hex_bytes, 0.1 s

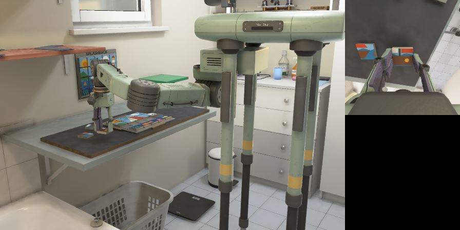R -291 418 1362, 0 100 0, 91 0 -42, 46. Base. Camera 490, 0 26 96, 100 2 0

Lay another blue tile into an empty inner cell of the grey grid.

9508697FC7FA817644AD4800800800
